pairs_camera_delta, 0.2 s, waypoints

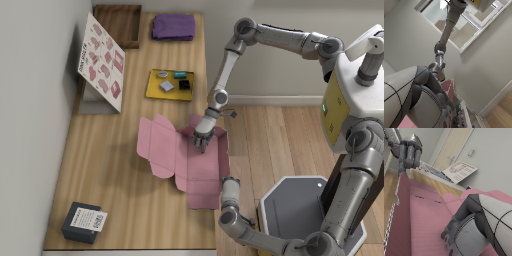R 47 96 1887, -12 86 49, -52 37 -77, 0, tips 22 47 87, 19 50 134, 7 47 80, -11 44 72. L 146 231 1748, -13 0 99, -15 99 -2, 0, tips 22 -48 87, 19 -52 135, 7 -47 81, -11 -44 71. Base. Camera 2292, 3 -65 -76

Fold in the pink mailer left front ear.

R: position x=+1 y=+9 z=+11 rotation rx=+0.5 ry=+0.6 rz=-0.3 thumb thumb_x=+0 thumb_y=+0 thumb_z=+0 index index_x=-1 index_y=+4 index_z=+1 middle middle_x=+0 middle_y=+0 middle_z=+0 ring ring_x=+0 ring_y=+0 ring_z=+0 | L: position x=-22 y=-14 z=-6 rotation rx=+0.0 ry=-0.1 rz=-0.1 thumb thumb_x=+0 thumb_y=+0 thumb_z=+0 index index_x=+0 index_y=+0 index_z=+0 ring ring_x=+0 ring_y=+0 ring_z=+1 | base forward=+0 left=+0 turn_left=+0.0
